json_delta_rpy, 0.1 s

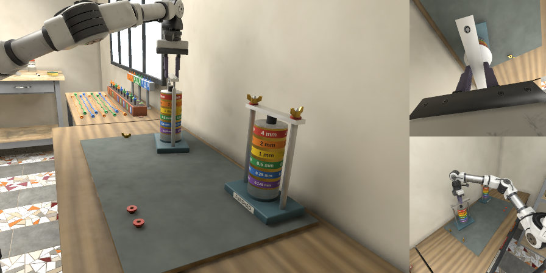R 807 176 1150, 0 0 -100, -100 -3 0, 27. Base. Camera 698 -916 1264, 21 93 -30, 98 -20 5

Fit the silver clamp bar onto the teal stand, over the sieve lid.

{"arm": {"position": {"x": 0.0, "y": 0.0, "z": -5.4}, "grip": 0.00}}
